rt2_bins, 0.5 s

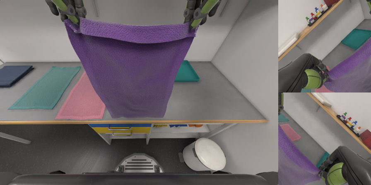R 341 -110 1301, 14 4 -99, 97 22 14, 0, tips 17 35 123, 22 49 125, 4 45 124, -13 47 122, -28 49 110. L 339 134 1302, 14 -4 -99, -97 20 -15, 0, tips 17 -51 122, 21 -63 126, 2 -54 124, -13 -53 122, -28 -55 109. Base. Head 0 49. Camera 99 0 1346, 66 0 -75, 0 -100 0

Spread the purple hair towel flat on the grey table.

0 116 127 117 128 128 128 255 128 128 128 128 128 128 128 128 128 128 128 128 128 128 128 116 129 118 128 128 128 255 128 128 128 128 128 128 128 128 128 128 128 128 128 128 128 128 128 128 128 128
